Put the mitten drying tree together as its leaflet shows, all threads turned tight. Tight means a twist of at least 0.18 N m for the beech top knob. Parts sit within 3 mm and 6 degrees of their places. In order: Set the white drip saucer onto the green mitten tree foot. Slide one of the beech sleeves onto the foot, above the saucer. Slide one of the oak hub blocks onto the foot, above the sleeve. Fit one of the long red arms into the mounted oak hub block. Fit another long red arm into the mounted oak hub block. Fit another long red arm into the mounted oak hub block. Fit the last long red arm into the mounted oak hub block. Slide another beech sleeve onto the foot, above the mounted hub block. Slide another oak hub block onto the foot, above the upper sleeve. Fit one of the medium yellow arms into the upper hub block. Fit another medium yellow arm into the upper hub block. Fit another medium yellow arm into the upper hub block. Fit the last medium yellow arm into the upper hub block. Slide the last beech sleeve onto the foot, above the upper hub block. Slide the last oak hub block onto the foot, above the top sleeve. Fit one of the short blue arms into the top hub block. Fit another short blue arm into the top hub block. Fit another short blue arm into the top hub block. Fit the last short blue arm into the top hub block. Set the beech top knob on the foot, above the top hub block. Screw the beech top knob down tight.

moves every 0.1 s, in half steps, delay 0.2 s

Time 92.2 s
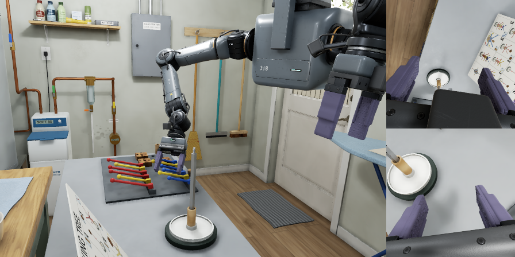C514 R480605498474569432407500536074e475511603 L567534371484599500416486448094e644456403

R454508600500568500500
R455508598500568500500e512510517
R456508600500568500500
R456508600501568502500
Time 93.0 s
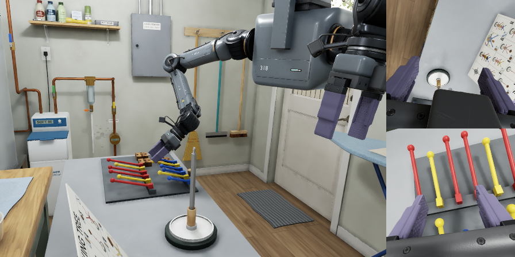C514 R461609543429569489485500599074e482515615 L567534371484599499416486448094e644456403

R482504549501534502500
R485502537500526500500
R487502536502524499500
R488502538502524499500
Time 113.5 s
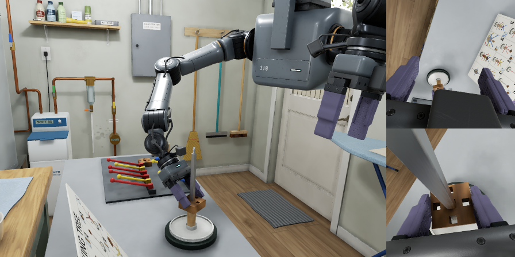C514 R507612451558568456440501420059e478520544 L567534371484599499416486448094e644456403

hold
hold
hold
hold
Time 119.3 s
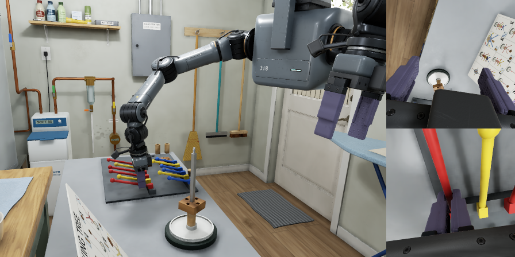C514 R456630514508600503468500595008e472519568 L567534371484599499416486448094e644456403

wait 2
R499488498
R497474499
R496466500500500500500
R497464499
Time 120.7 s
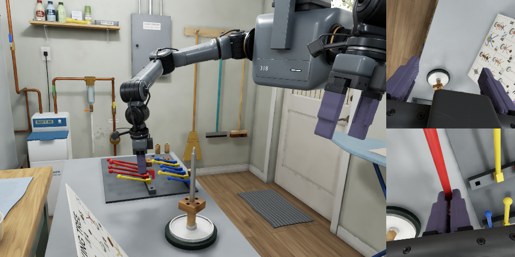C514 R460607496506600500493500600008e470510561 L567534371484599499416486447094e644456403

R529470411502536504500e518482425
R528470412500536504500e520476420
R528470412500536504500e526474419
R528470414501538502500e533472414
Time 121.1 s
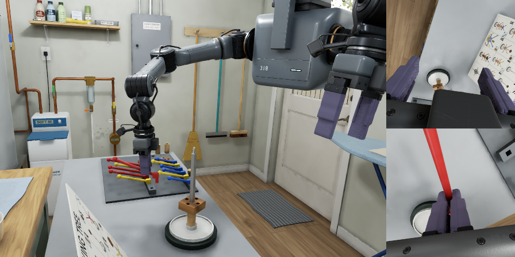C514 R467601476503600500521500598008e474507544 L567534371484599499416486448094e644456403

R528470414501538502500e540468415
R530472413502536504500e552464413
R533482420502532504500e557474415
R535494430501528502500e558488427
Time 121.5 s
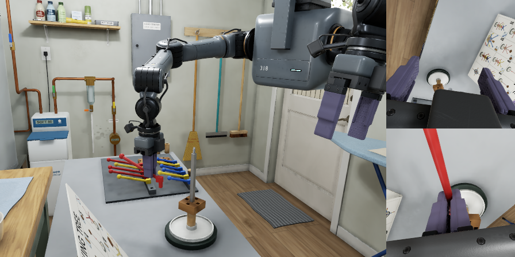C514 R473594457501600500548499588008e483500525 L567534371484599499416486448094e644456403

R534512457501518502500e543500453
R529522481499508503500e519508479
R515518496
R506506499
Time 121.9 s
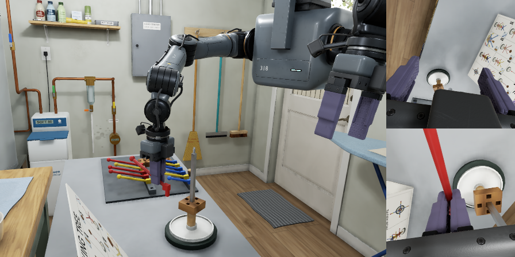C514 R481596447500600500560500580008e493499514 L567534371484599499416486448094e644456403

hold
R500500500
hold
R503500503
R513502516
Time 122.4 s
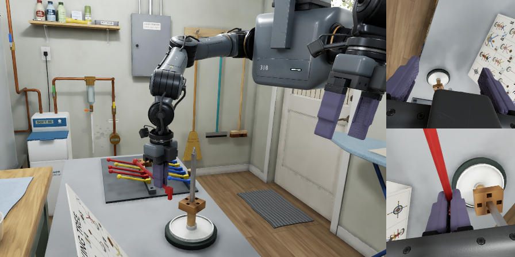C514 R481597447500600500560500580008e493500514 L567534371484599499416486447094e644456403

R524504531502500499500
R537506545
R547508554
R541514550
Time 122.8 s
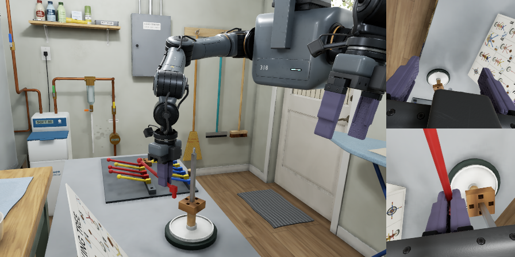C514 R488598454500600500560500580008e487500520 L567534371484599499416486448094e644456403

R531520537
R517522519
R505522507
R500520500
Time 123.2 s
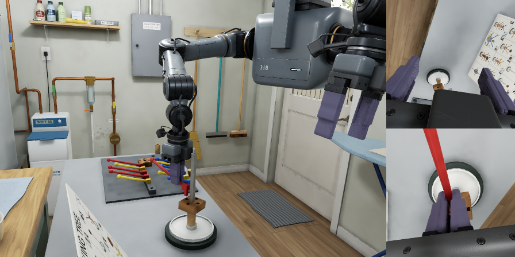C514 R494601461500600501560500580008e483502526 L567534371484599499416486447094e644456403

R500516500
R500508500
hold
hold
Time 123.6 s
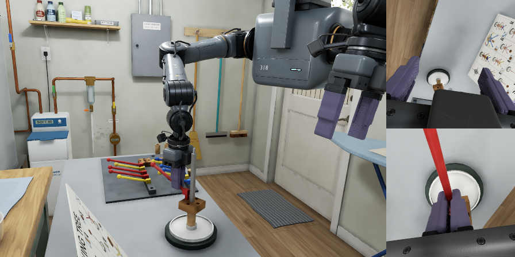C514 R494605461500600501560499580008e483504526 L567534371484599499416486447094e644456403

R500508500
R500514500
R500516500
R500514500500500500518
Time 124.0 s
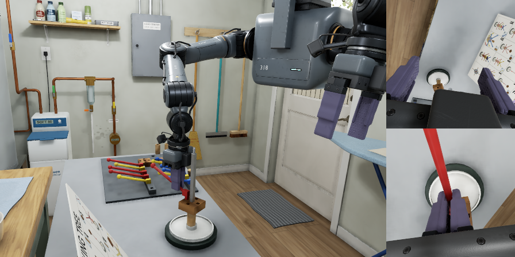C514 R494606461500600501560499580008e484505526 L567534371484599499416486448094e644456403

R500510500
hold
hold
hold
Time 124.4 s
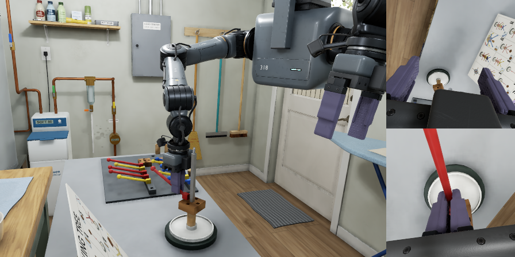C514 R494608461500600501560499580018e484506526 L567534371484599499416486448094e644456403

hold
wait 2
R498480501
R495456504e486468508
R480438515500502500500
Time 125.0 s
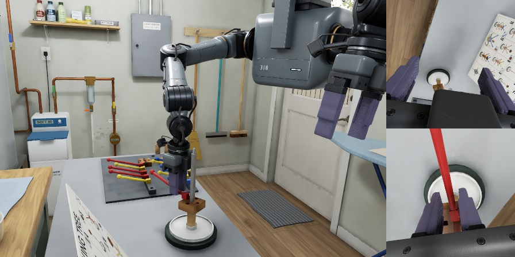C514 R494607461500600501560499580026e484506526 L567534371484599499416486447094e644456403

R470432530500510500506
R457442551499534503500
R451462569498556505500e460466574
R453484579498568505500e464476574
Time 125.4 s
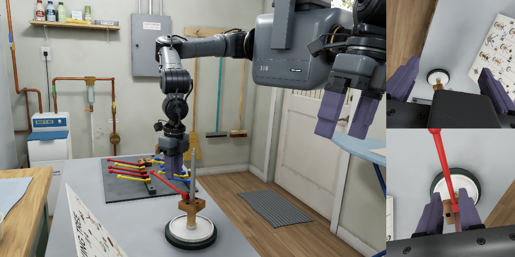C514 R487593468499600500569501572026e477497535 L567534371484599499416486448094e644456403

R453500579499574507500e472496573
R456516580501574506500e479514568
R454522581501574506500e483504557
R455526582502574506500e487498551
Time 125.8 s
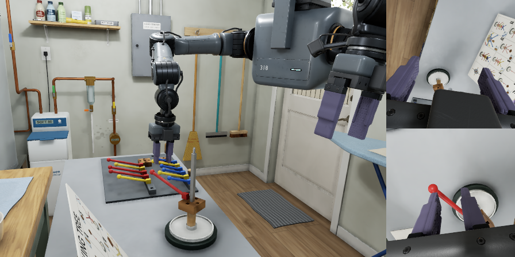C514 R477592485494600501597506526032e470495551 L567534371484599499416486448094e644456403

R454526581503574507500e490502548
R456532580505574507500
R457536582504574505500
R454534581504574505500
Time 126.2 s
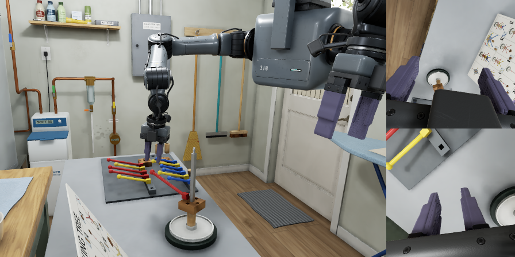C514 R467599503491599508595511470032e468497562 L567535371484599499416486447094e644457403

R457536582506574504500
R459538583508574503500
R460540580508572503500
R463544570507564501500e504520520
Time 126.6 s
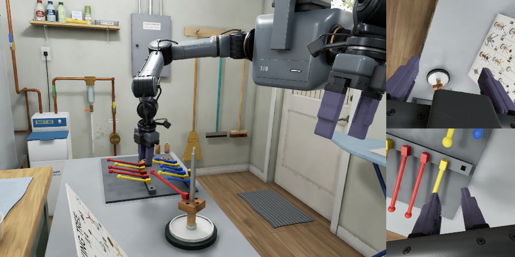C514 R457607521495599516563516424032e468502573 L567534371484599499416486448094e644456403

R469550559504554500500
R481550537503534501500
R494542518503514501500
R499522503
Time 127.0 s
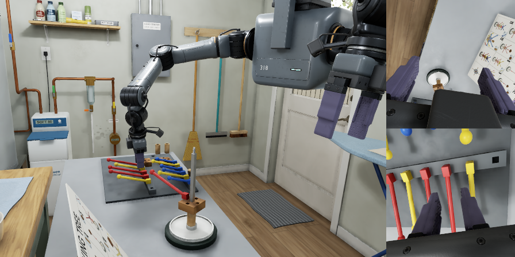C514 R451617534502598521528520406032e469508576 L567535371484599499416486447094e644456403

R497506499
hold
hold
hold
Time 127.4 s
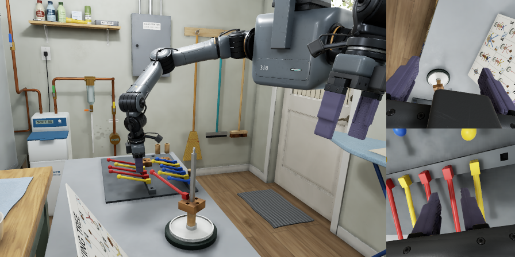C514 R450620535502598521527520406032e469510575 L567534371484599499416486448094e644456403

hold
R501514502
R501530506
R501536508
R499534507500502500500
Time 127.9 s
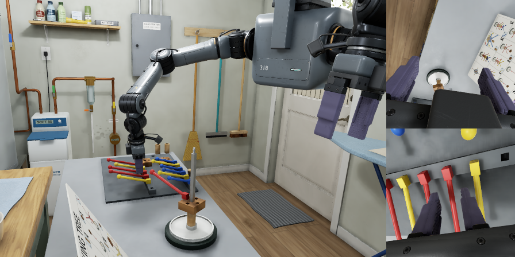C514 R450623535502598521527520406032e470511574 L567534371484599499416486448094e644456403

R501530506
R502524506
R502514504
hold
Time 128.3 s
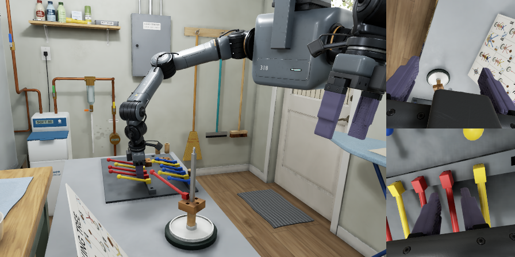C514 R451630537502598522526520406032e471515573 L567534371484599499416486448094e644456403

hold
R498500501500500500468
hold
hold
hold
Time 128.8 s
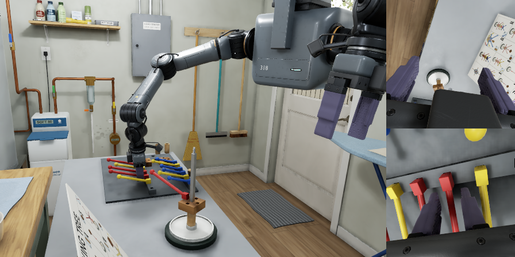C514 R450631537502598521526520406032e471515573 L567534371484599499416486448094e644456403

hold
hold
hold
hold
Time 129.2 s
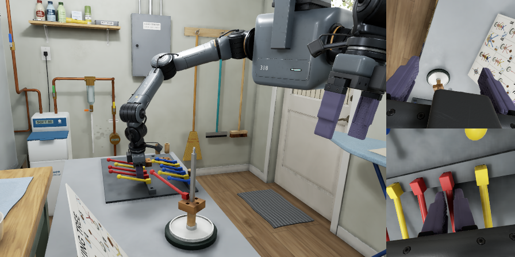C514 R450631537502598521526520406009e471515573 L567534371484599499416486448094e644456403

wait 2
R499488498
R499476498
R497468499
R497466499e493474509
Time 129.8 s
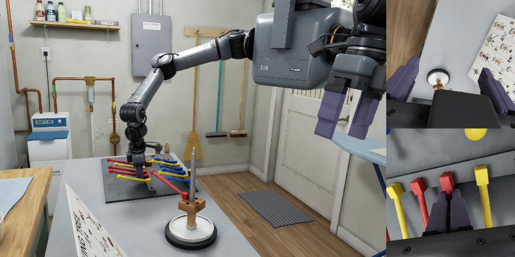C514 R450629537502598521526520406008e471514574 L567534371484599499416486447094e644456403

R497452497500498500500
R501440493500494500500
R519442479500478500500
R536452463500460500500
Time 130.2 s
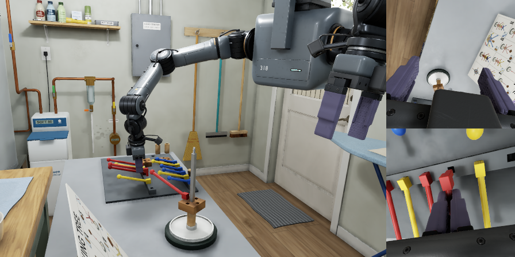C514 R450619536502598521528520406008e469508577 L567534371484599499416486448094e644456403

R547466452500452500500
R549476453498450501500
R549478453498450501500e497484473
R549478453499448503500e497474462
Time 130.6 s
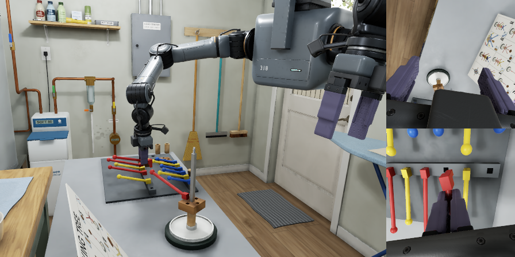C514 R458610528495598520554520418008e468504575 L567534371484599499416486447094e644456403

R550480450499448503500e498472455
R550480450498450501500e500476459
R551480452497450499500e502486464
R551480452497450499500e504488463
